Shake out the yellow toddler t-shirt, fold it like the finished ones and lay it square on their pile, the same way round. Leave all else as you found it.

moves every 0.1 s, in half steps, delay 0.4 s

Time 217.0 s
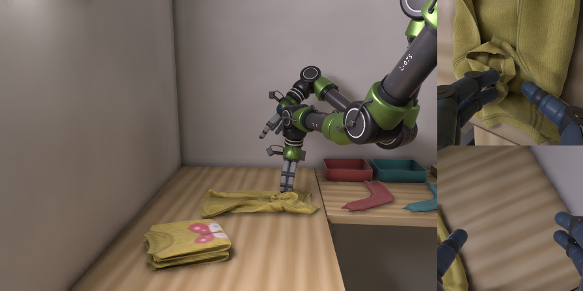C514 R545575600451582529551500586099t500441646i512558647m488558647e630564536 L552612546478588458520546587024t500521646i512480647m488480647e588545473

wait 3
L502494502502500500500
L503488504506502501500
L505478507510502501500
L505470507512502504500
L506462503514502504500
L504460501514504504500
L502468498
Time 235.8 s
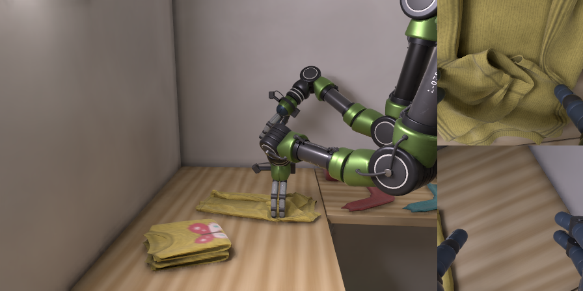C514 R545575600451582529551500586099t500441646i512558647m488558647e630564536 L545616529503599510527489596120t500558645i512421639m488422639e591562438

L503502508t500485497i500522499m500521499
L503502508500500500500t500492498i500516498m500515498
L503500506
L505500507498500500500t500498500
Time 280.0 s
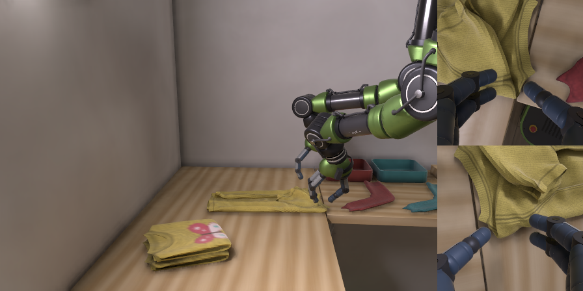C514 R573605557473594480404476516043t500469646i512530647m488530647e639526523 L575610523484591537598517501030t500524645i512477647m488477647e601525429

R500506498500498498500t500506500i500494500m500494500 L500504498
R503512496501496496500 L500508500500502500500
R505522495501494494500 L500512500498504498500
R507530493503492492500t500507498i500494499m500494499 L500516500498506498500
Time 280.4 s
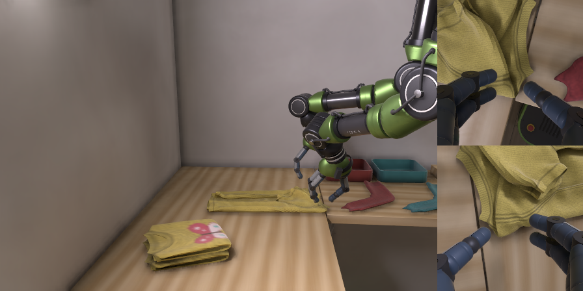C514 R572604557476595480404479516044t500469646i512530647m488530647e638526524 L575610523485592537599516500030t500524645i512477647m488477647e601525430

R509536493503490492500t500501500i500499500m500499500 L500518500496506497500
R507536493503490490500 L500522502496508497500
R507536493501488490500i500501500 L500520502
R507536493501490490500 L500520502498508498500
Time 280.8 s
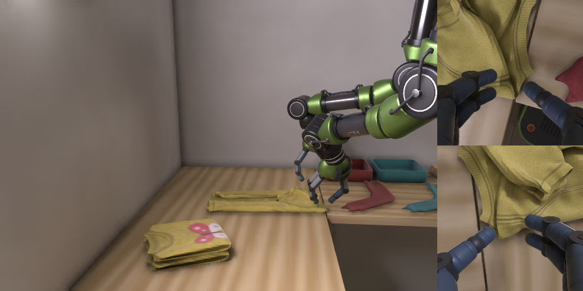C514 R573607557479596479403481514032t500475646i512524647m488524647e637526525 L575611523486592537599515499030t500524645i512477647m488477647e601524431

R507532491501490492500 L500518500498506500500
R507524493503492494500 L500514500498506500500
R505514495
Lm500499500
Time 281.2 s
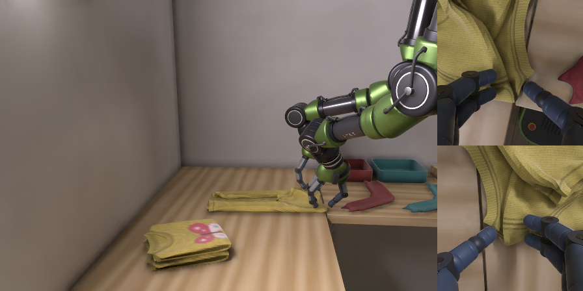C514 R574613556485597480401486508030t500476646i512523647m488523647e634525526 L575615524489593536599514495030t500524645i512477647m488477647e599524434

hold
R502502498
Lt500502501
Rt500499500 L500502498m500499500
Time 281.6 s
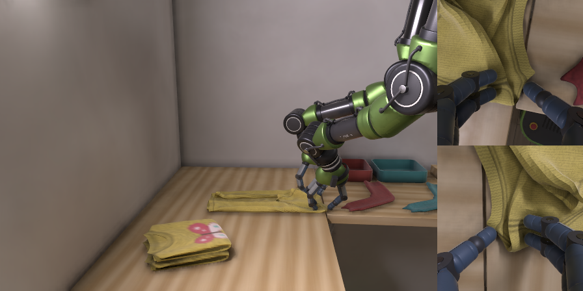C514 R575617555489597480401489504031t500476646i512523647m488523647e632525527 L575617524490593535599514492030t500524645i512477647m488477647e598523437

Rt500504500i500496500m500495500 Lt500497501i500504500m500504500
Rt500505500i500495500 L502502498t500496500i500505500m500505500
R504502499500500502500m500494500 L504504499499500504500t500495500i500505500
R506502499t500505500i500495500m500494500 L506504499t500494500i500505500m500505500
R508500497500500502500t500505500i500495500m500494500 L508502497499500506500t500495500i500505500m500506500
R510500497499500504500t500505500i500495500m500494500 L508502497501500506500t500495500i500505500
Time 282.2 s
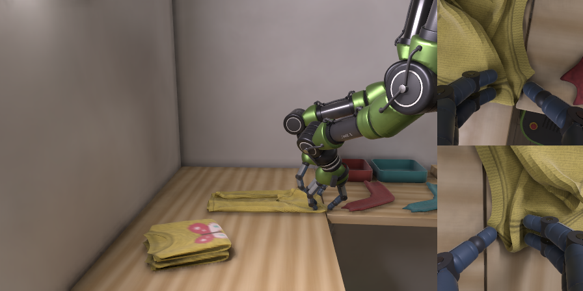C514 R575617555489597480401490504028t500477645i512522647m488523647e631525527 L575616524490593535599513492028t500523646i512478647m488478647e597523437

R510502497t500505500i500495500m500494500 L510502497501500508500t500495500i500505500m500506500
R510502497499502506500t500505500i500495500m500494500 L510502497501500508500t500495500i500505500m500507499
R510500497499502506500t500505500i500495500m500494499 L511502495501500510500t500495500i500505500m500507499
R510502497501500508500t500505500i500495500m500493499 L511502495501500510500t500495500i500506500m500507499
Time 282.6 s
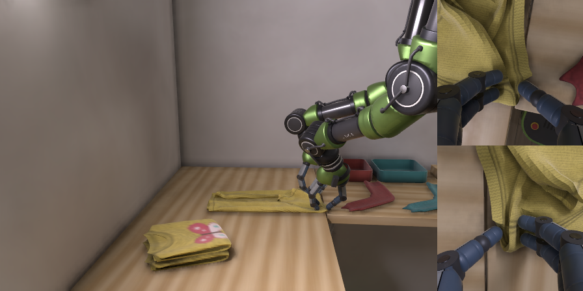C514 R575617555488597480401488504017t500483645i512516647m488518647e632525527 L575617524488593535598515492017t500517646i512484647m488481647e598523437

R510502497501500508500t500505500i500495500m500493499 L511502495500500512500t500495500i500506500m500507499
R510500497500500512500t500506500i500494500 L512502498502500516500t500495500i500506500m500507500
R510500497500500512500t500506499i500494499m500499499 L510502497502500518500t500494500i500506500
R510500497501500510500t500507499i500493499 L508502497502500514500t500494499i500507499m500502499
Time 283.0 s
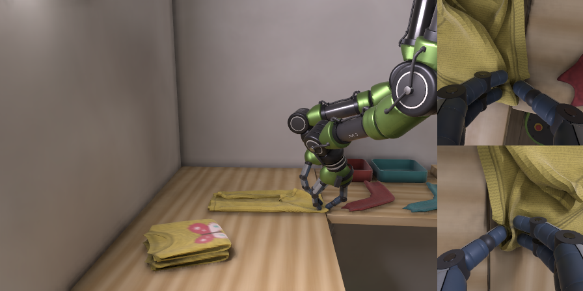C514 R576617555485597480401485504007t500488646i512511647m488514647e635525526 L576617524484592535598520492007t500512646i512489647m488485647e599524435

Rt500503499i500492499 L506502497t500493499
Rt500507496i500493497m500495498 Lt500487494i500511495m500513495
Rt500518490i500484492m500485495 Lt500478486i500520489m500522490
Rt500528482i500476486m500478490 Lt500470479i500527484m500528486
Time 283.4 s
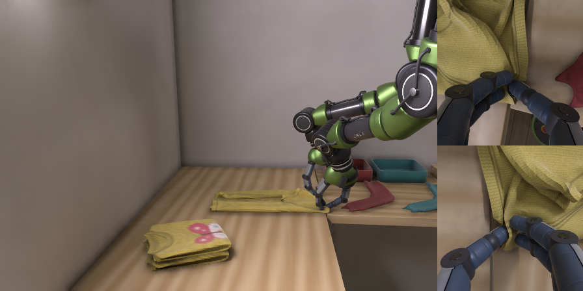C514 R578617555478596480402479504001t500492647i512508648m488512647e639526523 L578617524475590536595530492000t500507647i512494648m488488648e602524432

Rt500530480i500474485m500477489 Lm500526487
Lt500473481i500524486
Rt500529481m500480490
hold
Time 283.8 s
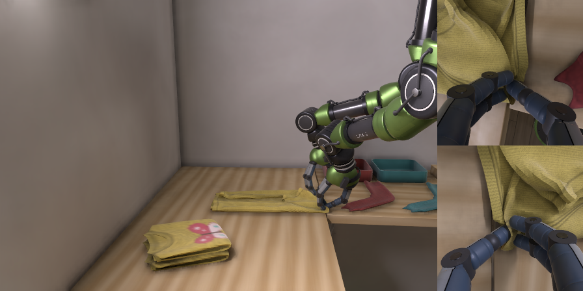C514 R578617555477595480403477504000t500494645i512508648m488509646e640526523 L578617524474589537595531492000t500504645i512496647m488491647e602524432

hold
R500490500500500502500 L501490496500500502500
R500478500499500506500 L498476498
R498460500501500510500 L494458497499500504500
R494446499500500514500 L492444499
R490438499502500516500 L486434500501498504500
R486436500502500516500 L482432502501498504500
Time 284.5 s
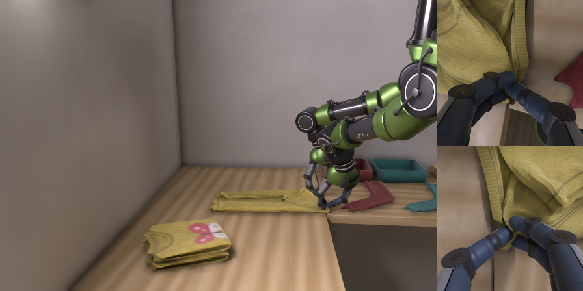C514 R578616555477595480403477504000t500495645i512507647m488507645e640526522 L578616524473589536595531492000t500503645i512497647m488491647e602525431

R482436500500502516500 L478434501501498506500
R478438501500502516500 L476434501501498506500
R472440500500502516500 L471436502501498506500
R469442502500502514500 L466438501501498508500
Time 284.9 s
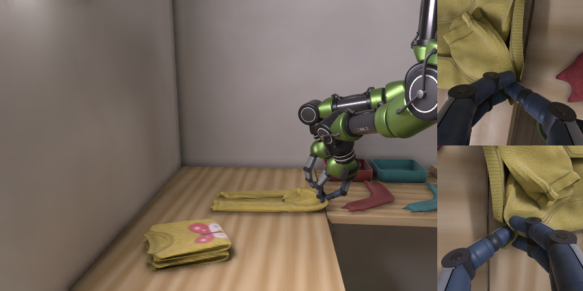C514 R577609555471594480404471504000t500495645i512507647m488507645e644526520 L577609524472589536594533492000t500503645i512497647m488491647e603525428

R464442501500504514500 L459440503503498508500
R459446503498504516500 L457444502503496508500
R462454501498502514500 L460452501
R468464500499502510500 L466462499501498506500
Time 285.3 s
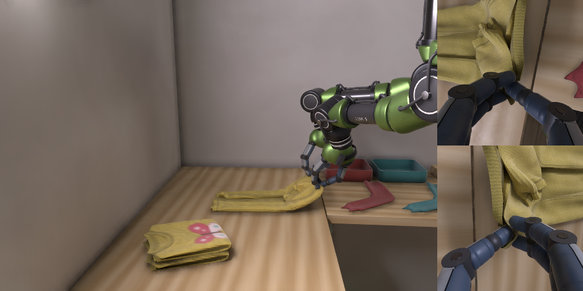C514 R573600556463591481407463505000t500495645i512507647m488507645e647526518 L573599524469588537593535493000t500503645i512497647m488491647e604525426

R480476499 L478476499
R490488499499500504500
L496494499
hold
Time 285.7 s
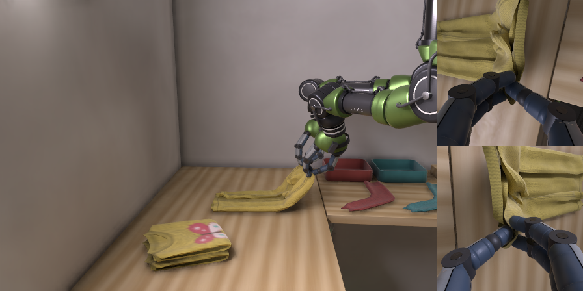C514 R567591556455588481410456507000t500495645i512507647m488507645e646526518 L566590525465586537592539495000t500503645i512497647m488491647e603525426

hold
hold
hold
hold
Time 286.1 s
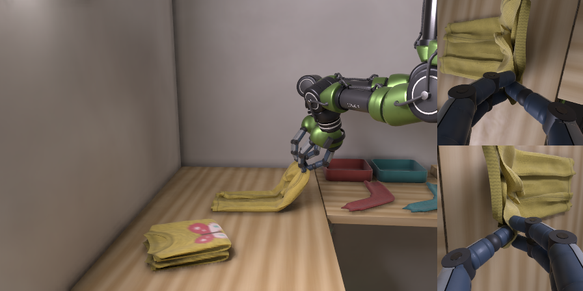C514 R564588556453586481412453507000t500495645i512507647m488507645e646526519 L563587525464585537591541496000t500503645i512497647m488491647e603525427

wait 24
R492490499502500502500 L492490499
R480482501501502504500 L480482501500498502500
R464472501501502508500 L461470503
R451466504501502510500 L447464503499498504500
R441466504500502512500 L439464504501498504500
R437468504502502512500 L433468503501496504500
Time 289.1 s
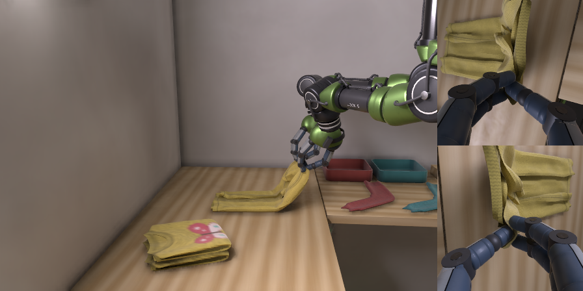C514 R564588556453586481412453507000t500495645i512507647m488507645e645526519 L562587525464585537591541496000t500503645i512497647m488491647e603525427

R433474503501504510500 L429472505501496504500
R431480503 L425478504
R427484504501504506500 L423482504500496502500
R427488504 L423488506
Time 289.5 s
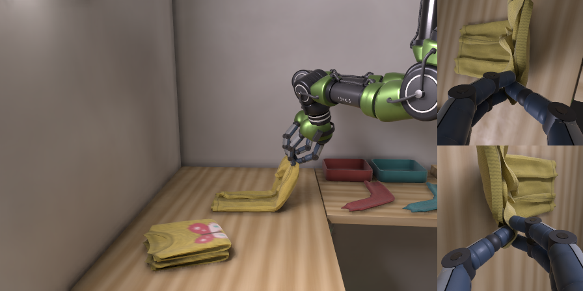C514 R556583557448584482415449508000t500495645i512507647m488507645e643526521 L554581526462585537590542497000t500503645i512497647m488491647e601525429

R427492504 L421492504
R427498504500502502500 L423498504500496500500
R427506504500504500500 L423506504500496498500
R427512504 L423512504501496496500
